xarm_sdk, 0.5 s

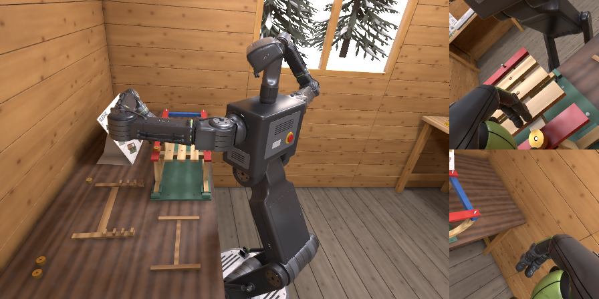R 360 -403 478, 0 0 -100, 98 -18 0, 34, tips 15 22 125, 24 71 126, 6 72 126, -10 40 66, -22 39 60. L 434 219 244, 1 -1 -100, 70 71 1, 34, tips 15 -22 124, 24 -71 125, 6 -71 125, -10 -40 66, -22 -39 60. Base. Camera -521 816 831, 59 -65 -48, -71 -70 7
right.set_servo_cartesian([359.9, -403.0, 478.2, -180.0, 0.0, 79.8])
right.set_gripper_position(302)
right.move_thumb(15.2, 22.2, 124.7)
right.move_index(24.1, 71.1, 125.9)
right.move_middle(6.0, 71.6, 125.5)
right.move_ring(-9.8, 40.0, 65.9)
right.move_little(-21.5, 38.8, 59.8)
left.set_servo_cartesian([434.0, 218.7, 244.2, 179.6, 0.8, 135.5])
left.set_gripper_position(298)
left.move_thumb(14.9, -22.3, 124.1)
left.move_index(23.6, -70.8, 124.9)
left.move_middle(5.9, -71.3, 125.3)
left.move_ring(-9.9, -40.0, 65.8)
left.move_little(-21.6, -38.7, 59.6)
base.move(0.0, 0.0, 0.0)

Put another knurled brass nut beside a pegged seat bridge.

right.set_servo_cartesian([359.9, -403.2, 478.7, -180.0, 0.0, 79.8])
right.set_gripper_position(306)
right.move_thumb(15.2, 22.0, 124.7)
right.move_index(24.1, 71.5, 125.9)
right.move_middle(5.9, 71.3, 125.6)
right.move_ring(-9.9, 39.9, 65.9)
right.move_little(-21.1, 38.7, 59.3)
left.set_servo_cartesian([433.5, 218.5, 291.4, 179.7, 0.7, 135.5])
left.set_gripper_position(299)
left.move_thumb(15.0, -21.9, 124.1)
left.move_index(23.7, -71.5, 124.9)
left.move_middle(5.9, -72.0, 125.3)
left.move_ring(-9.9, -39.9, 65.7)
left.move_little(-21.4, -38.7, 59.7)
